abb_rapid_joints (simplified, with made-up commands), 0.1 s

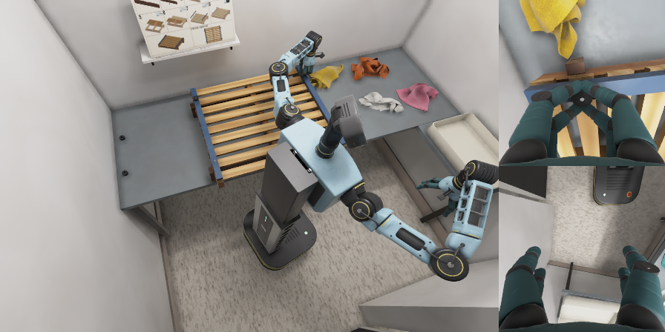R joints 145 80 -117 117 -69 110 128, 363 -348 316, 0 0 -100, 0 100 0, 112, tips 19 -66 131, 19 66 131, -19 66 131, -19 -66 131. L joints 79 68 -71 56 82 -95 54, 484 582 155, 0 0 -100, -37 -93 0, 0, tips 19 5 129, 19 -6 129, -19 -6 129, -19 7 130. Torso joints 680. Base. Camera -455 -267 1245, 26 39 -88, 85 -53 2
T_ROB_R: MoveAbsJ [145.4,80.3,-117.0,116.7,-69.3,110.4,128.0], v10, fine, tool0;
T_ROB_R: g_MoveTo 111.7;
T_ROB_R: Set_thumb [18.6,-65.9,131.2];
T_ROB_R: Set_index [18.6,65.7,131.2];
T_ROB_R: Set_middle [-18.6,65.7,131.2];
T_ROB_R: Set_ring [-18.6,-65.7,131.2];
T_ROB_L: MoveAbsJ [79.1,68.4,-70.9,55.6,81.6,-95.2,54.4], v10, fine, tool0;
T_ROB_L: g_MoveTo 0.0;
T_ROB_L: Set_thumb [19.0,5.2,128.8];
T_ROB_L: Set_index [18.6,-5.7,129.2];
T_ROB_L: Set_middle [-18.6,-5.7,128.8];
T_ROB_L: Set_ring [-18.6,6.8,129.6];
Set_torso [680.5];
Set_base [0.0,0.0,0.0];

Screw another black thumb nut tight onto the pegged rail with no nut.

T_ROB_R: MoveAbsJ [145.4,80.4,-117.0,116.8,-69.4,110.3,128.0], v10, fine, tool0;
T_ROB_L: MoveAbsJ [80.7,68.8,-73.4,55.9,82.7,-94.8,18.1], v100, fine, tool0;
T_ROB_L: Set_thumb [19.0,3.2,127.8];
T_ROB_L: Set_index [18.6,1.3,126.2];
T_ROB_L: Set_middle [-18.6,0.3,126.8];
T_ROB_L: Set_ring [-18.6,-1.2,126.6];
Set_base [0.1,-0.3,0.0];
